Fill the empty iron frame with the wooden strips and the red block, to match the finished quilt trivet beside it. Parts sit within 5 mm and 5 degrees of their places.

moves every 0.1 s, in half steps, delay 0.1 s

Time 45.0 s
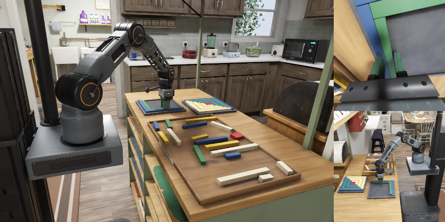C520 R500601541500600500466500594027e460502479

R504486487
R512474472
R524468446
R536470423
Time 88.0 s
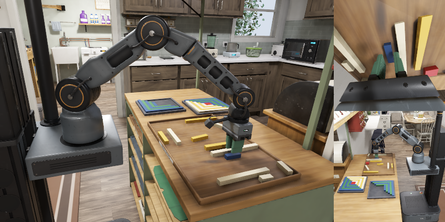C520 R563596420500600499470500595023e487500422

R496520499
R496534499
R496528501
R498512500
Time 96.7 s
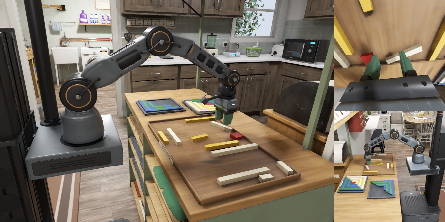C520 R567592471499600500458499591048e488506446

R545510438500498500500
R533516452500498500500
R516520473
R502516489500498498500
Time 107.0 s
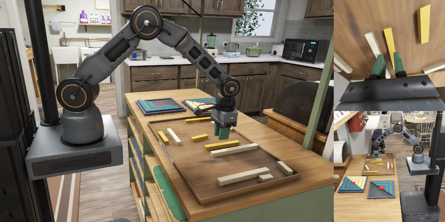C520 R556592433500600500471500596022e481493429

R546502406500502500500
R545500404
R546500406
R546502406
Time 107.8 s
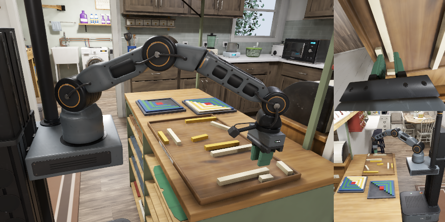C520 R576593394499600501473499596022e494513410

R507518470
R498518490
hold
hold
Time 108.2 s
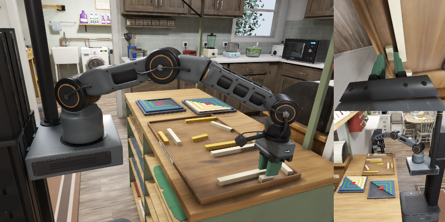C520 R579596388499600500474500596022e497521407

hold
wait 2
R492502503
hold
hold
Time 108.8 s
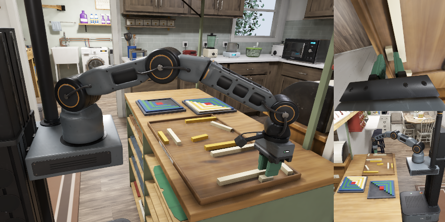C520 R579597389499600499474500596022e497521407

hold
R494518501
R494532501
R492528501
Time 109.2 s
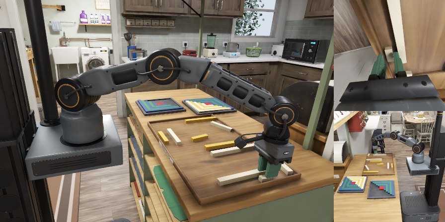C520 R579599389499600499474500596022e497521407

R492512499
R492506499
hold
R492506501500500500477
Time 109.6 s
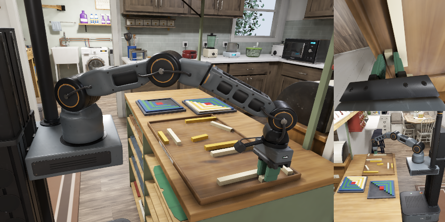C520 R579601389499600500474500596022e497523407

hold
hold
hold
hold
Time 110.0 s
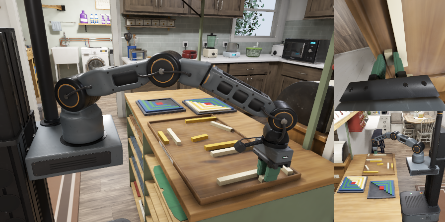C520 R579601389499600500474500597018e497523407

hold
R492500499
R492484501
R489466508
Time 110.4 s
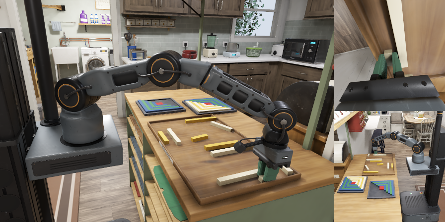C520 R579601389499600499474500596016e497523407

R480456527
R470462551
R459472573
R451482589500498500500
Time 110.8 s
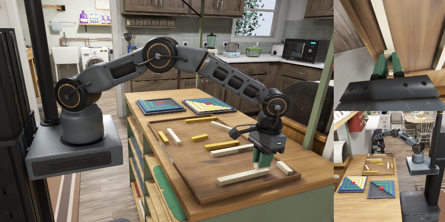C520 R575593397500600499474501597016e494514410

R448492595
R446498596
R446502596
R448500595502498500500
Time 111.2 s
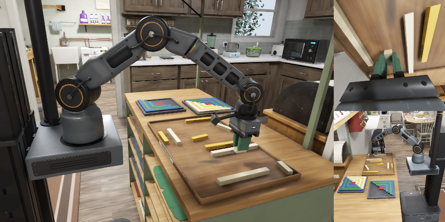C520 R565591417500600499473501596016e488500420

R446500596
R446500596
R446500596
R448502595500498502500
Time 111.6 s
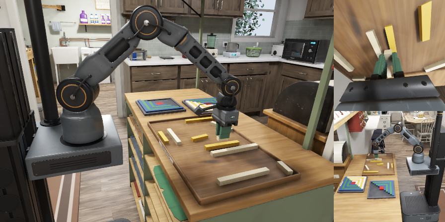C520 R554591438500600499472501596016e481493429

R448502595
R448500595
R448500595502498500500
R446500596
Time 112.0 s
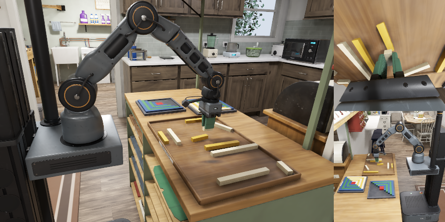C520 R544591459500600499471501596016e476489438

R446502596
R448500593
R448500595
R448500595500498500500
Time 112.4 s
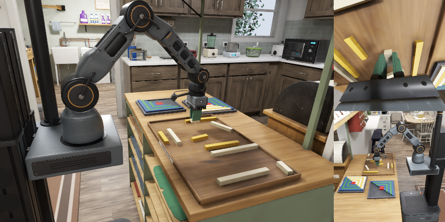C520 R534591480500600500471500596016e471488447

R448502593
R450502593
R448500595
R448500595502498500500
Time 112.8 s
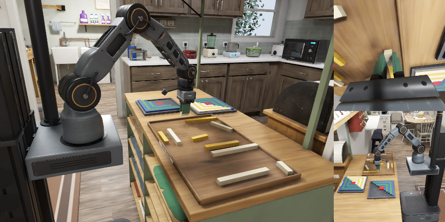C520 R523591501500600499470501595016e467489457

R448502593
R448502593
R448502595500498502500
R448500595
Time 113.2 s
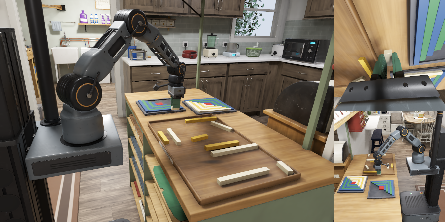C520 R513591522500600500469500595016e463492466

R448500595
R446500596
R448502593
R448502593502498500500
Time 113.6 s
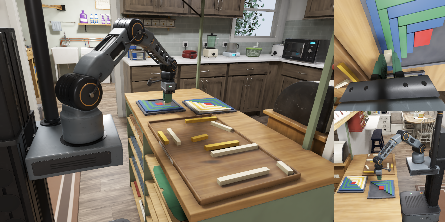C520 R502591543499600499468500595016e459499477

R449502589
R452504583
R460512565500498500500
R469518547
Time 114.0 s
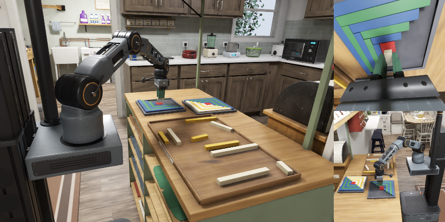C520 R492592562499600500467500594016e455510488

R482520525
R491518508
R497510496
R497504494
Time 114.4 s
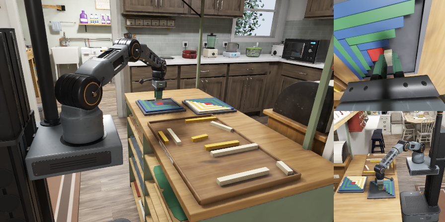C520 R489595568499600499467500594016e454519492

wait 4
R497500494
hold
hold
hold
R497514494
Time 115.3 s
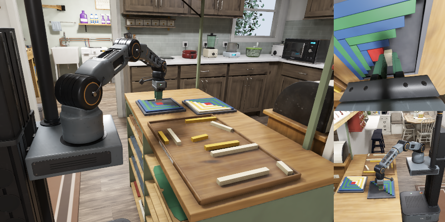C520 R490596568499600500467500594016e454518492

R497526494
R496526490
R494516487500500498510
R494508491502500498506
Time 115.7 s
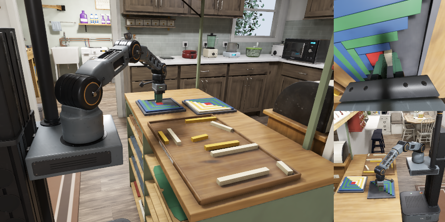C520 R490600567499600499467500594016e455520493

R495506495500500500509
hold
R499498494500500500540
R504484487500500500540
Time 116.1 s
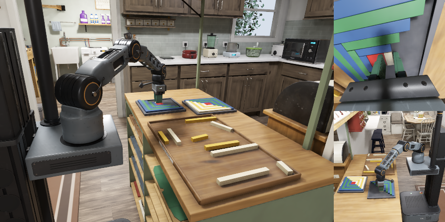C520 R489601566499600499467500594022e455519492

R514468473500500500540
R531460451502500498536
R546464430501502496500
R555474416501502494500
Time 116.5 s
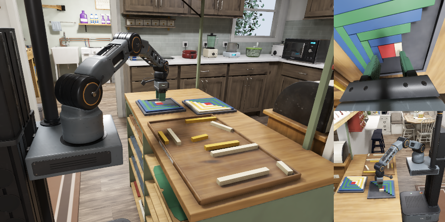C520 R494594559500600500467500594053e456512488

R560484409501502494500
R560494407501504494500
R560498407499504494500
R562500407499502494500
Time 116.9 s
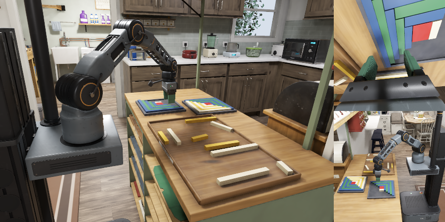C520 R508591540505600501469500595066e459500478

R560500409501502494500
R560500407501504494500
R560500407501504494500
R562500407
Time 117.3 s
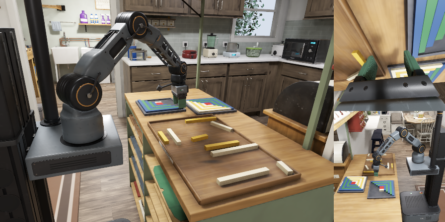C520 R521591520509600502471501596066e464494468

R562500407499502494500
R560502409501502494500
R560500409501504494500
R560500409501504494500
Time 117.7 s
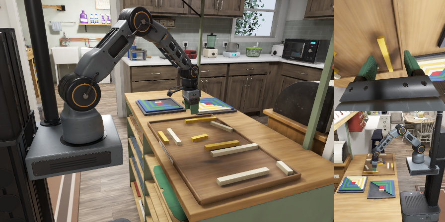C520 R535591501512599503472501596066e469491458

R562500407501502494500
R562500407501502494500
R562500407501504494500
R562500409501504494500
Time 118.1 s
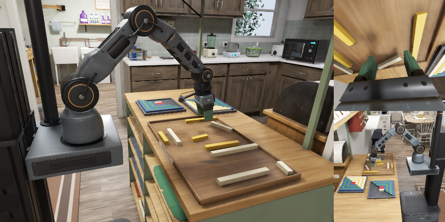C520 R549591481517599503474501597066e474491449

R562500407501502494500
R560500407501502494500
R560500409501504494500
R560500409501504494500
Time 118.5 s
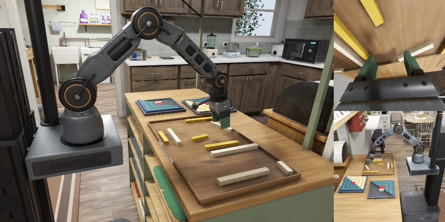C520 R563591461521598504476501597066e479493441

R560500407501502494500
R560500407501502494500
R560502409501502494500
R560500409501504494500
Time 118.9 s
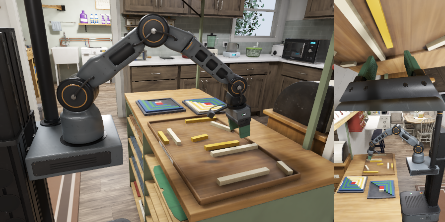C520 R576591441525597505478501598066e486498432

R558500408501504494500
R560500407501502494500
R558502410501502494500
R553502415501502494500
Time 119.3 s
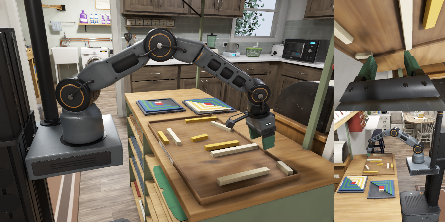C520 R590591422528596505480501598066e493508423

R548504419501502494500
R538510433503502493500
R525516453503504493500
R508518474501502494500
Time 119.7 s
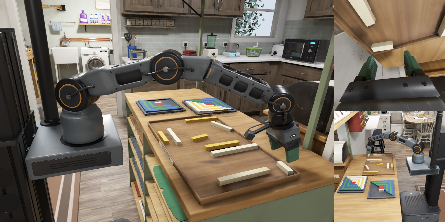C520 R601592406532595506482500598066e499523414

R496516490499502494500
R489510498
hold
hold
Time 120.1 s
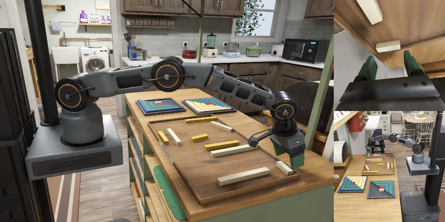C520 R603595403534594505483500599066e500528412

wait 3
R488500502
hold
hold
R488500502
hold
R488502502
R490518500
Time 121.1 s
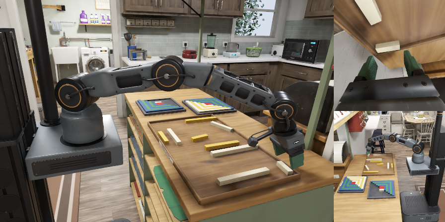C520 R603595404535594505483501599066e500527413

R490532500
R488528500
R486514502502500500500
hold
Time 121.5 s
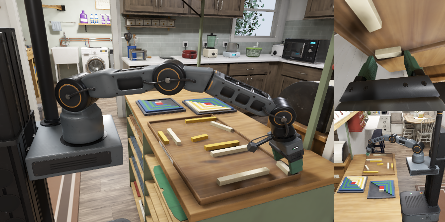C520 R603600403534594505483500599066e501530413

hold
R488500500500500500460
R488500500500500500460
R488500502500500500460
R488500502
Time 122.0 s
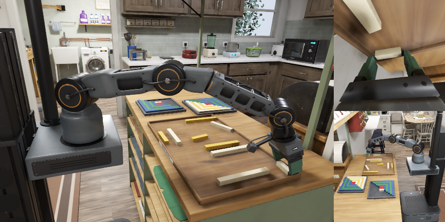C520 R603600403534594506484500599066e501531412

hold
R488500500500498500460
R488500500500498500490
R488500500500500498490
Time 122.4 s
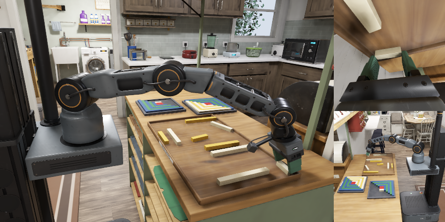C520 R603600404534594506483500598056e501531412

R486498502500500498490
R486482504
R485464508
R476456526
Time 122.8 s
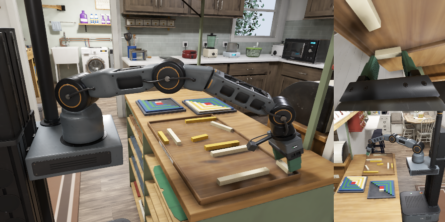C520 R603597404535594506483500599056e500529413

R461460549
R449470573500498500500
R439482587500496500500
R438492591
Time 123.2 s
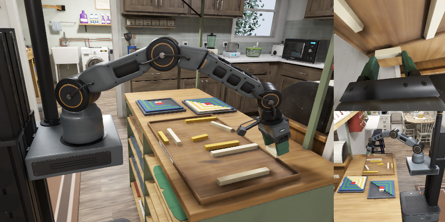C520 R595590416535593506482501598056e496514418

R438498591502496500500
R438500591
R436502593500498502500
R436500593500496502500
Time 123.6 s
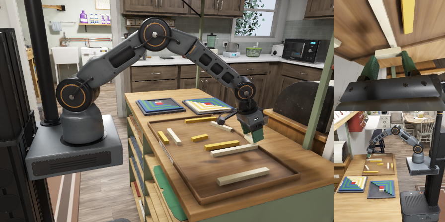C520 R583589436535593507480500598056e488501427

R436500593
R437500589500498500500
R438502591500498500500
R438502591500496500500
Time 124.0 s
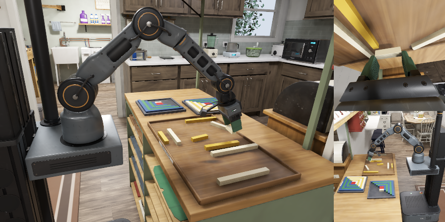C520 R570589456535593507478501598056e481493436

R440500591
R440500591502496500500
R438502591
R438500591
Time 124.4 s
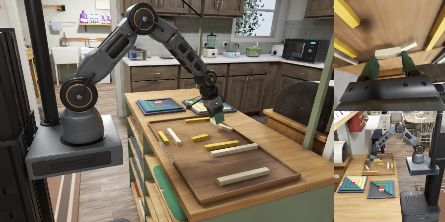C520 R557590477535593508476500597056e475490444

R436500593500498500500
R438502591500496502500
R438502591
R438500591500498500500
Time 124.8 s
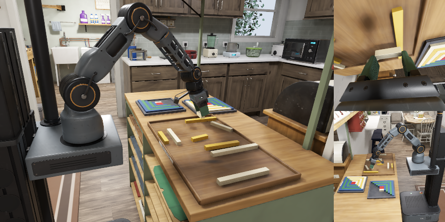C520 R544590497534594509474500597056e469489453

R438500591500496500500
R438502591
R436502591500498500500
R436500591
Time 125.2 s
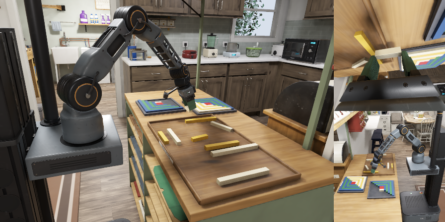C520 R532590517534594509472500596056e464490462

R438500591502496500500
R440502591
R438502591
R436502591500498500500
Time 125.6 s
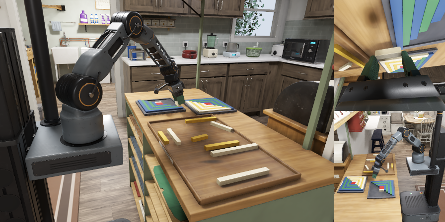C520 R519589537534594510470500596056e459494471

R437502589500496500500
R441502586500496500500
R444506580
R454512564502496500500
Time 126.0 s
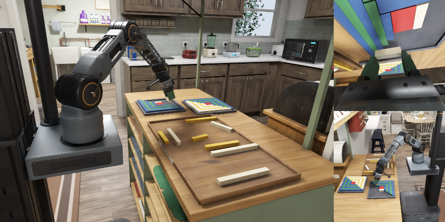C520 R507590557534594511469501595056e454501482

R465518546
R480520526
R489520510500498500500
R496512501
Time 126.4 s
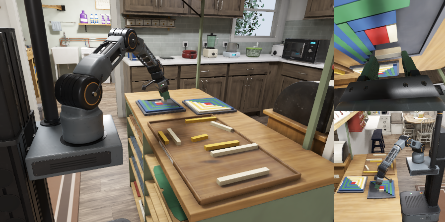C520 R501593566533594512467500594056e451508488

R497504496
hold
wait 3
R497502494
hold
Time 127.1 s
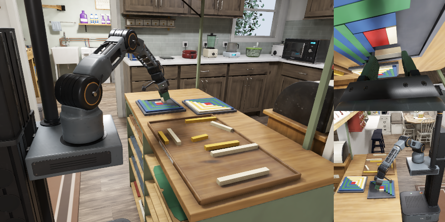C520 R501594566533594512466500594056e451509488

hold
hold
R498512498
R499524496
R496524490
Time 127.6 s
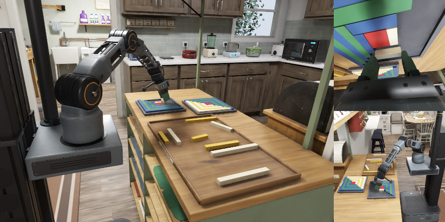C520 R501596566533594512466500594056e452509489

R492516487500500500510
R492508491500500500506
R495504497500500500509
hold
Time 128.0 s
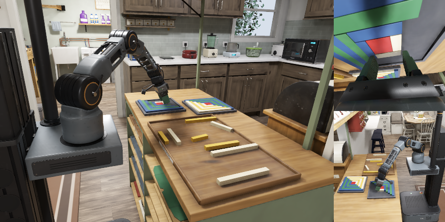C520 R500599565533594512466500594065e452510489

R497498496500500500460
R502486486
R506474473
R514466447500500502500
